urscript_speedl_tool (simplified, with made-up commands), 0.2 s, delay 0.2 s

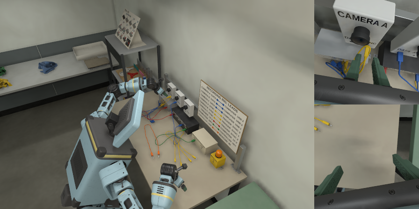R 72 1162 695, 26 94 23, 66 0 -75, 110. L 27 1111 1521, 58 77 28, 44 0 -90, 25. Base. Camera 1310, -3 63 78, 100 4 0

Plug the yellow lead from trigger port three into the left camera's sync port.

right: speedl(in_tool([0.000, 0.000, 0.000, 0.00, 0.00, 0.00]), a=5)
right: rq_move(0)
left: speedl(in_tool([0.008, -0.002, 0.088, 0.00, 0.00, 0.00]), a=5)
left: rq_move(198)
set_base([0.000, 0.000, 0.00])
